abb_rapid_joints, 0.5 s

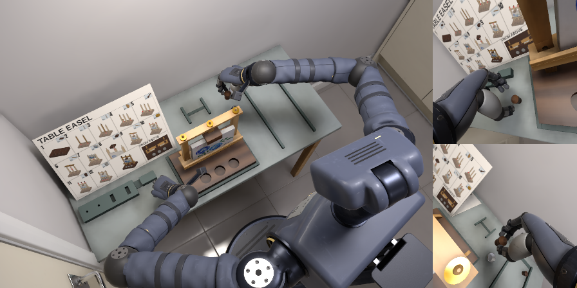R joints 59 44 -65 107 45 -72 51, 570 -154 249, -2 6 -100, 99 16 -1, 17, tips 15 30 124, 24 62 125, 6 60 125, -10 43 56, -22 42 51. L joints 72 43 -118 108 19 -64 110, 488 197 68, 0 0 -100, -98 -20 0, 38, tips 15 -20 124, 24 -73 125, 6 -73 125, -10 -40 66, -21 -39 60. Torso joints 765. Base. Camera 105 339 1405, 28 -27 -92, -67 -74 1
T_ROB_R: MoveAbsJ [59.0,44.4,-64.7,107.4,44.6,-71.6,50.9], vmax, fine, tool0;
T_ROB_R: g_MoveTo 16.7;
T_ROB_R: Set_thumb [15.0,29.5,124.0];
T_ROB_R: Set_index [23.6,61.9,125.2];
T_ROB_R: Set_middle [5.9,60.5,125.1];
T_ROB_R: Set_ring [-9.9,43.3,55.7];
T_ROB_R: Set_little [-21.9,42.0,51.1];
T_ROB_L: MoveAbsJ [71.7,42.8,-118.2,107.8,18.6,-64.1,110.0], vmax, fine, tool0;
T_ROB_L: g_MoveTo 38.1;
T_ROB_L: Set_thumb [15.1,-20.2,124.3];
T_ROB_L: Set_index [23.5,-73.4,125.2];
T_ROB_L: Set_middle [6.3,-73.2,125.0];
T_ROB_L: Set_ring [-9.7,-40.5,66.0];
T_ROB_L: Set_little [-21.2,-39.3,59.7];
Set_torso [765.4];
Set_base [0.0,0.0,0.0];

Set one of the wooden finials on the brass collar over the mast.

T_ROB_R: MoveAbsJ [68.9,34.0,-64.6,113.5,49.0,-86.3,55.1], vmax, fine, tool0;
T_ROB_R: g_MoveTo 1.9;
T_ROB_R: Set_thumb [16.2,40.4,121.0];
T_ROB_R: Set_index [22.5,55.6,123.5];
T_ROB_R: Set_middle [6.3,54.3,123.3];
T_ROB_R: Set_ring [-10.0,43.6,55.4];
T_ROB_R: Set_little [-21.3,41.6,51.2];
T_ROB_L: MoveAbsJ [71.9,42.9,-118.2,107.9,18.7,-64.1,109.9], vmax, fine, tool0;
T_ROB_L: g_MoveTo 38.2;
T_ROB_L: Set_thumb [15.3,-20.6,124.3];
T_ROB_L: Set_middle [6.3,-72.8,125.1];
T_ROB_L: Set_ring [-10.5,-40.5,65.7];
T_ROB_L: Set_little [-21.0,-39.3,59.8];
Set_torso [764.5];
